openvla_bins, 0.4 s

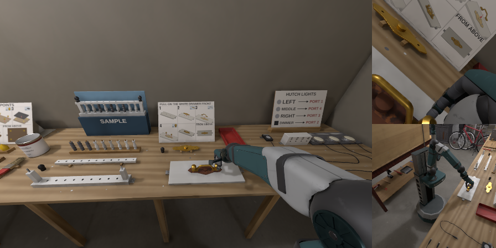R 171 227 683, 0 85 52, -2 -52 85, 10, tips 13 29 124, 16 64 125, 7 43 70. Base. Head 12 31. Camera 1453, 0 -86 -52

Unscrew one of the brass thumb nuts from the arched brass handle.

128 128 128 128 128 128 0 127 131 128 129 127 128 128 128 128 128 128 128 128 128
